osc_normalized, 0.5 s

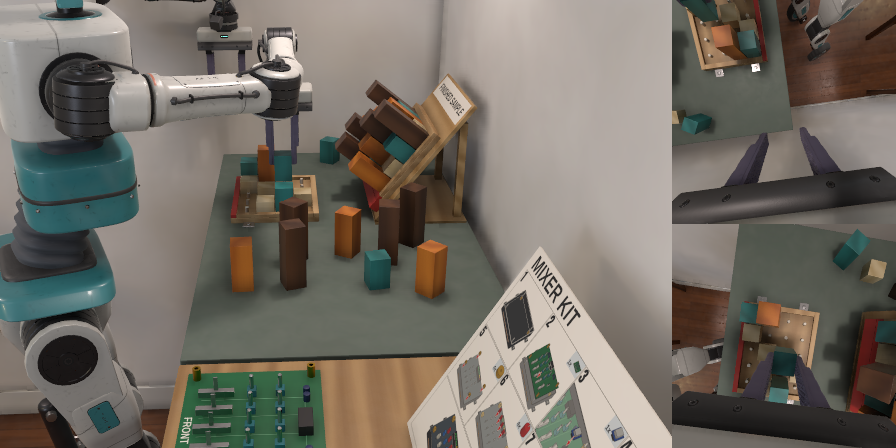R 486 114 105, 5 12 -99, 93 -36 0, 37. L 463 427 167, 0 0 -100, -93 36 0, 58. Camera -79 -1379 675, 38 82 -42, 91 -42 1

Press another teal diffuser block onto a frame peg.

[0.004, -0.008, -0.158, 0.000, 0.000, 0.000, 0.58, 0.000, 0.000, 0.000, 0.000, 0.000, 0.000, 0.09]
